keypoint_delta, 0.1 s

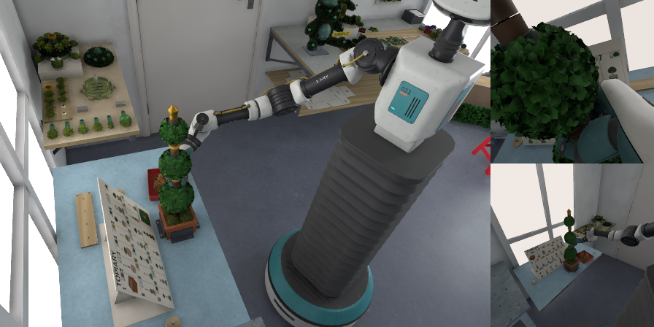R -133 932 799, 19 53 -83, -97 0 -22, 13, tips 15 26 125, 15 66 126, 6 43 74, -10 40 66, -21 39 60. Base. Camera 1197, 8 71 70, 99 -11 0

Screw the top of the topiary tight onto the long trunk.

R500500498496499499504499501t500505500i500501499m500500500r499500500l500500500 B500500500
